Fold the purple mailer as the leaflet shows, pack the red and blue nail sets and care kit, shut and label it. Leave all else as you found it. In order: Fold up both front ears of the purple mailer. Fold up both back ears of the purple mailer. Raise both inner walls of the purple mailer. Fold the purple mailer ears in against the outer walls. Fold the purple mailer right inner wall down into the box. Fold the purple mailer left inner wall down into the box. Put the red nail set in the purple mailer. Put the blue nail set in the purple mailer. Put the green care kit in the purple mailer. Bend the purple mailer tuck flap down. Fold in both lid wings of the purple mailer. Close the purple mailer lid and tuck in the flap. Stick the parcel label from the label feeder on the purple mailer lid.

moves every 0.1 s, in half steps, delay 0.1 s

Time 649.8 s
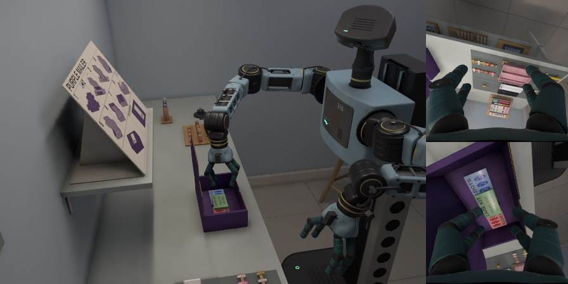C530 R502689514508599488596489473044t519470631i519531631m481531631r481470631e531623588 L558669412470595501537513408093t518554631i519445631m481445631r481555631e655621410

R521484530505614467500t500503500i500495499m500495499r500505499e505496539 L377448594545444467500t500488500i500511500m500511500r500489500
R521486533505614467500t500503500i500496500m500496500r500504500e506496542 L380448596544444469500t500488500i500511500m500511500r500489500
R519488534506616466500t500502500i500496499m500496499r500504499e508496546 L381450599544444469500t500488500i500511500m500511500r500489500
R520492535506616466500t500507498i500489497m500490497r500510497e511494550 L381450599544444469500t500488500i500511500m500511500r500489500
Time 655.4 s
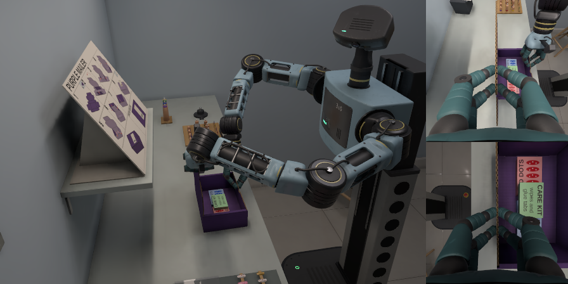C530 R515702525507591459401500485000t519494630i519507630m481507630r481494631e538621613 L483655488487571569599503516000t518505630i519493631m481493630r481506630e562632427

L529508502488500573500e575522425
L536514504485502588500e588526424
L537524505483502603500
L536530504481502609500t500481488m500530479
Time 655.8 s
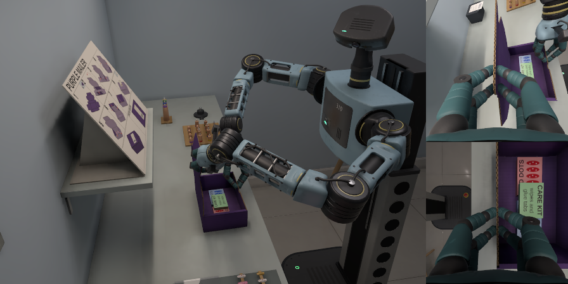C530 R515702525506591459401500485000t519494630i519507630m481507630r481494631e538621612 L486655488460565565590540515000t519504630i519491631m481494630r481506631e573635415

L531536504482502612500
L527540506482504612500
L525542509481506609500
L520542510482504605500
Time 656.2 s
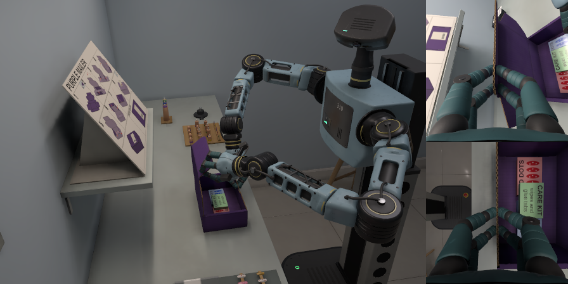C530 R515702525506591459401500485000t519494630i519507630m481507630r481495631e538621612 L490659488430539560554583510000t519504629i519491631m481493630r481506630e589643407

L514540504483502599500
L505538496486498591500
L500536493486496579500
L499532494487496568500e521586581
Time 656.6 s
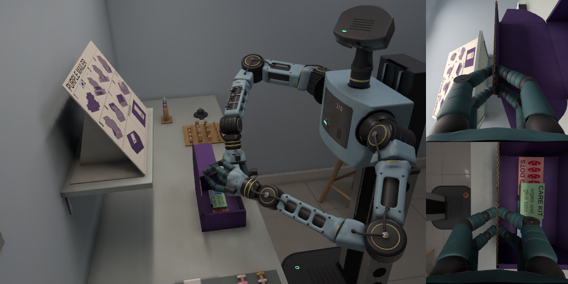C530 R515702525506591459401500485000t519495630i519507630m481507630r481494631e538621612 L492664490420493560491600500000t519504629i519491631m481494630r481506631e600669415

L498524496490496548500e507552559
L498518496494498532500
L498512496496498517500
L499508497
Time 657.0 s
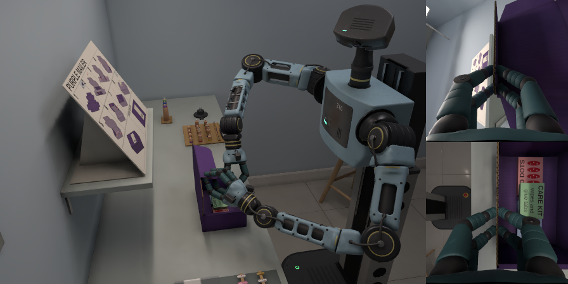C530 R515702525506591459401500485000t519495630i519507630m481507630r481494631e538621612 L492667489426471560460591494000t519504629i519491631m481493630r481506630e603680426

Rt500519489i500468477 Lt500482489i500535475m500531478r500468476
hold
hold
Rt500512494i500479488m500479488r500521487 L499502497501500491500t500488494i500523487m500520488r500479487
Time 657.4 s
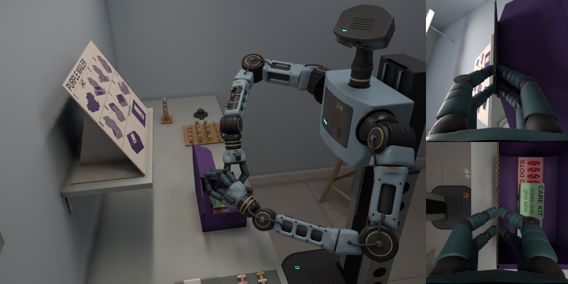C530 R515702525506591459401500485000t519495630i519507630m481507630r481494631e538621612 L492668489427469560456590494000t519504630i519491631m481493630r481506630e603681428

Rt500502499i500496498m500496498r500504498 L501498498502500482500t500498499i500504498m500504498r500496498
Rt500498500i500502500m500502500r500498500 L504488498506500461500t500502500i500498500m500498500r500502500
Rt500496500i500504500m500504500r500496500 L506480499508500441500t500504500i500496500m500497500r500504500
R502496501t500492500i500508500m500508500r500491500 L506470502510500423500t500509500i500493500m500493500r500508500
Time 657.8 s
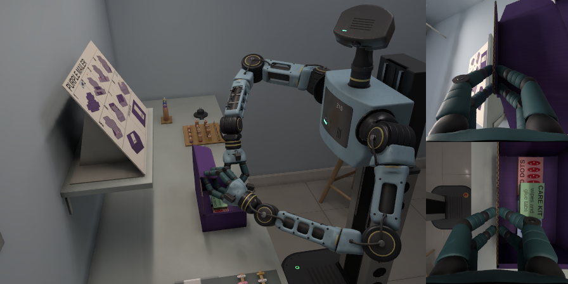C530 R515702525506591459401500485001t519492630i519509631m481509631r481492631e538621612 L492667489423477560469595496001t519505630i519488632m481491631r481508631e603679425

R502490504t500487501i500512500m500512500r500487500 L504468501513500411500t500513501i500490499m500488500r500514500
R501478510t500490501i500509500m500509500r500490500 L501468498513500406500t500511501i500491498r500511500
R500464519 L498470492512498408500t500507501i500493498m500494500r500507500e436322441
R495434533497500501500m500502500 L505470482509498417500i500499499e457346463
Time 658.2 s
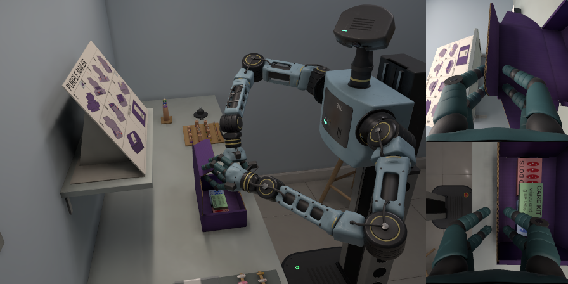C530 R515701525506591459401500485020t519482631i519519631m481518631r481482631e538620613 L492662490421508560512599503021t519517631i519479631m481481631r481518631e596658410

R493408548496500499500 L519464472507498431500i500502500
R480398568487500498500 L534450455508500441500t500501500i500503501
R465404587479500496500e559500581 L545436439508502443500
R447414597472500496500e557512573 L527430425510502433500
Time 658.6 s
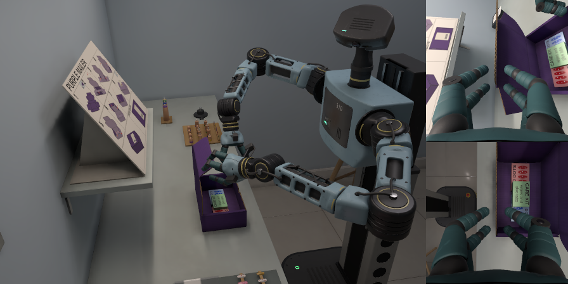C530 R512685534507589455401500485024t519480631i519520631m481520631r481480631e544617622 L495657483431541560557582510024t519520631i519479631m481480631r481520631e592636404

R432422597468500494500e550518559 L502432416514502421500i500501500
R418426590473498494500e525512528 L476458405515504412500
R405430576479498496500 L458490396516504413500
R395430563485500497500 L452524395516502413500
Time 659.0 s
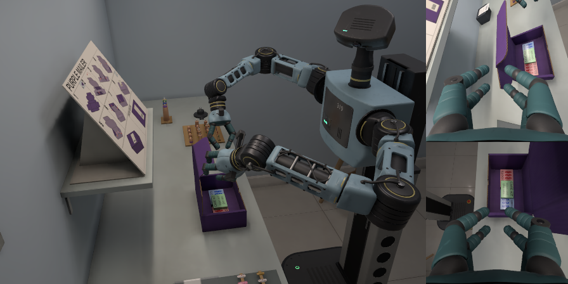C530 R501672550509580441401500485024t519480631i519520631m481520631r481480631e552619633 L495648468456563564587547514024t519520631i519480631m481480631r481520631e591629404

R390432552487500498500 L452548405514500416500
R384434546487500498500 L466560454510500437500
R385440537487500498500 L479566510505500463500
R414468511488500500500 L487564553
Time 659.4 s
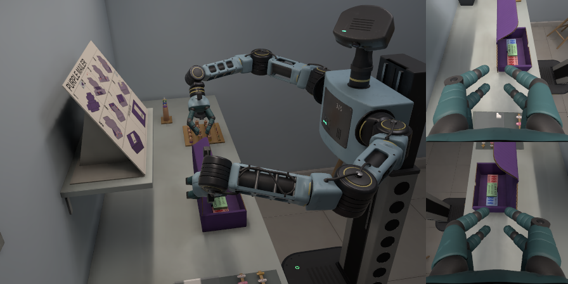C530 R484662558511575435401500484024t519480631i519520631m481520631r481480631e547619628 L489655455485570570599507515024t519520631i519480631m481480631r481520631e574628414

R451502476490502501500 L491560573e479522522
R484534447 L493552569e484518518
R501550432497502501500 L494546561e485514516
R509554434e486518477 L494544549
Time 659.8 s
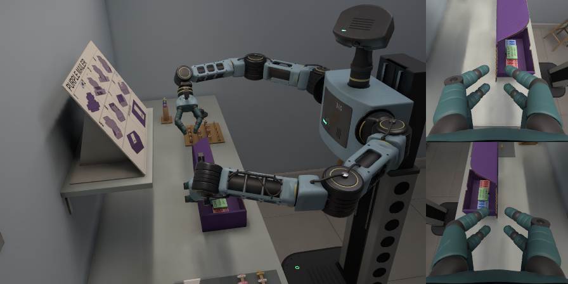C530 R473660556511571430401500484024t519480631i519520631m481520631r481480631e540620617 L487665465490571570599500515024t519520631i519480631m481480631r481520631e569632419

R512550441e488512478 L496542543
R511546450e489514481 L498530529
R511542457e489514481
R509530472e492516487
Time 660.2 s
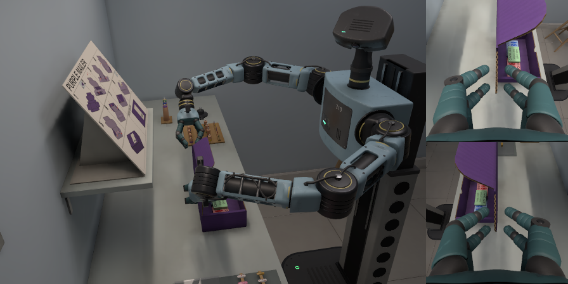C530 R474670545511571430401500485024t519480631i519520631m481520631r481480631e538623614 L485673473489571570599500515024t519520631i519480631m481480631r481520631e567634421

Re494510491
R503504495
hold
hold
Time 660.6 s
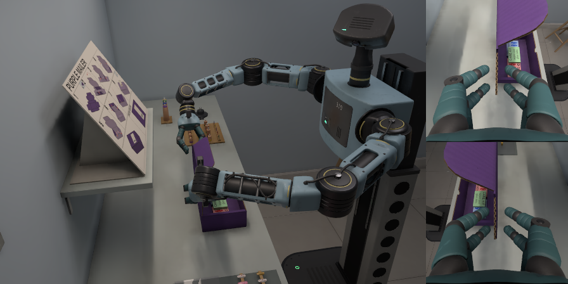C530 R474673542511571430401500485024t519480631i519520631m481520631r481480631e538624613 L485673473489571570599500515024t519520631i519480631m481480631r481520631e567634421

hold
R504498501499500502500t500505500i500496500m500496500r500505500 L504498501t500495500i500505500m500504500r500496500
R506498502499500504500 L506498502499500502500
Rr500505500 Lt500495500m500504500r500496500
Rt500505500i500496500m500496500r500505500 Lt500495500i500505500m500504500r500496500
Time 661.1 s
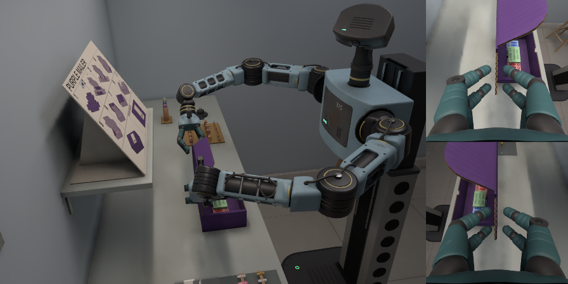C530 R475673542510571430401499485017t519484631i519518631m481517631r481484631e538624614 L486673473489571570599501515016t519516631i519483631m481482631r481517631e568634421

Rt500505500i500496500m500496500r500505500 Lt500495500i500505500m500504500r500496500
Ri500496500m500496500r500505500 L503500499501498503500t500495500m500504500r500496500
R504500501500508500500t500505500i500496500m500496500r500505500 L506500499501492503500t500495500i500505500m500504500r500496500
R509502501500518500500t500505500i500496500m500496500r500505500 L509502501500482500500t500495500i500505500m500504500r500496500
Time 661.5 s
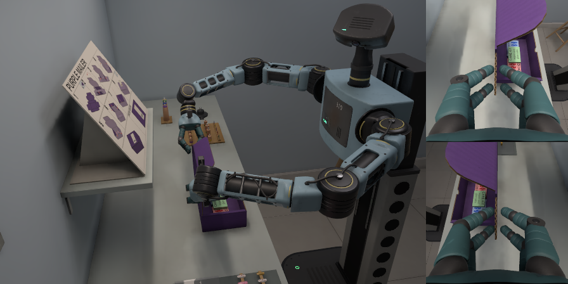C530 R475673542509571430401498485008t519489631i519513631m481513631r481489631e538624614 L486673473488571570599501516006t519510631i519488631m481487631r481513631e568634420

R518502502500540500500t500505500i500496500m500496500r500505500 L517502504500460500500t500495500i500505500m500504500r500496500
R526504500500562500500t500505500i500496500m500496500r500505500e546472568 L523504508500438500500t500496500i500499500m500504500r500496500
R533502497500584500500t500499500i500496500m500501500 L532504514500416500500t500500499i500499500m500499500r500496500
R538502493498594499500t500501499i500499500m500498499r500501499 L536502518502406501500r500496501
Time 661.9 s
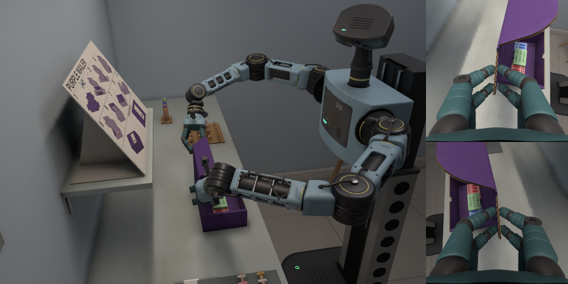C530 R477673542491571431401498511000t519493632i519510631m481512632r481494631e543622622 L488674473471571564592502540001t519507632i519490631m481488632r481509631e575633414

R535500487496588499500t500510495i500488494m500484493r500513493 L531500522504412501500t500498499i500501499m500502499r500501500
R531500485494576501500t500520489i500477486m500469482r500524484 L525498524506426502500t500489496i500514493m500519492r500489494
R527500484496566499500t500525485i500470479m500461474r500530477e506424476 L518498524504434501500t500481491i500526485m500533483r500477485
R526500481497568498500m500463475r500527479e493478481 L514500526503430499500t500476486i500534477m500540474r500469478
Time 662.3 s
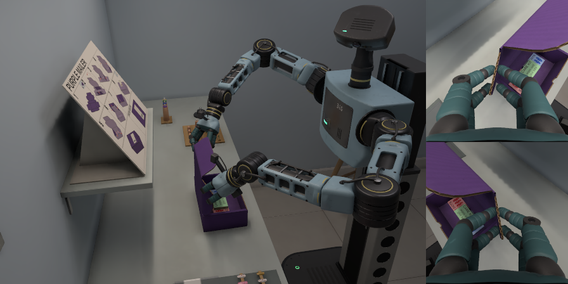C530 R481674541458570443418498557000t519494630i519508630m481512631r481499629e550609628 L492674476444571543561502579000t519507631i519492630m481488631r481504629e584630407

R524500475497580498500t500522487m500464476r500527480e474534485 L514498530502418501500i500532478m500534477r500474481
R517498473496586502500i500470479e456562472 L510498533502416504500
R512496474496582507500i500469479e450566460 L506498530503420507500i500531479
R511498472495572508500e447608456 L505498529503428507500m500533478e429530558
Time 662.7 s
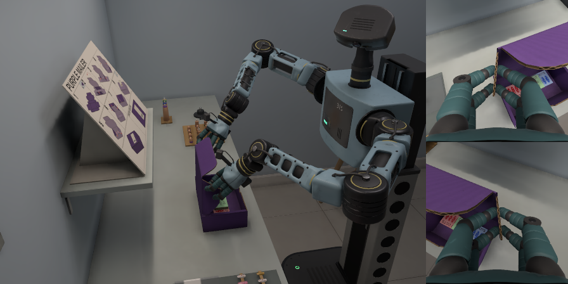C530 R485674538441571462445499583000t519495630i519508630m481511631r481499629e547609625 L494674479431571518527501596000t519505630i519493630m481490631r481503628e579630410

R516500472494564513500e455666452 L509500527502436511500e437558564
R520502477492558516500e474706445 L512502529501442517500e450602570
R525508490490552522500e501708443 L520508528501452524500e476636570
R531514496488542530500t500519489i500467478e527686451 L530514524499462531500e502652566
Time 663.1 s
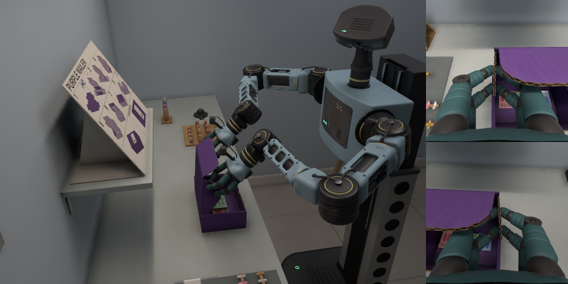C530 R487674534425565488484499599000t519497629i519509630m481511631r481499629e540632617 L495674483425565488484500599000t519503630i519491631m481490631r481503628e569638419

R539524502487528539500e550660468 L538524518498474539500t500481488i500534477r500473480e534644551
R544530505488516547500e570638488 L545530512496486547500e558630535
R545536508491508551500e587626502 L546536511493494551500e580620524
R544540510492504552500e605620507 L545538508492498552500e601616525
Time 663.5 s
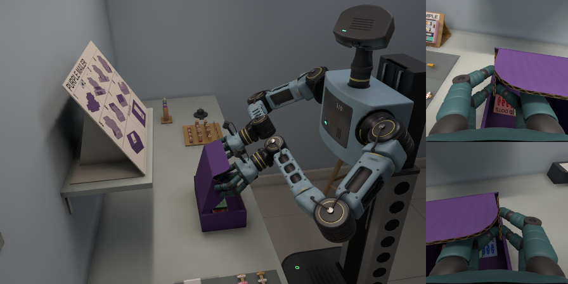C530 R493677534411546496498505600000t519496630i519509630m481511631r481499629e546660611 L500678486414546476470494595000t519504630i519491630m481490631r481503628e573662428

R539542509493502551500e625616503 L541540507492500549500e615612532
R535542509493502548500e643610493 L536540507491500547500e631608545
R528538509497502538500e640592486 L527534506492500538500e625588553
R519530508499502528500e616566483 L521528504493500526500e603564550
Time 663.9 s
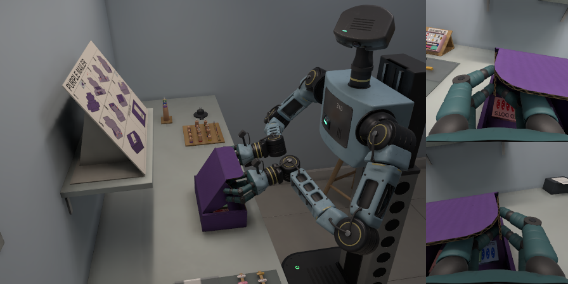C530 R498682535402518495497510599000t519496630i519509630m481511631r481499629e565680612 L506683487405519475472489596000t519504630i519491630m481490631r481503628e591680433

R512522508e577538484 L513520502495500516500e567538536
hold
hold
hold
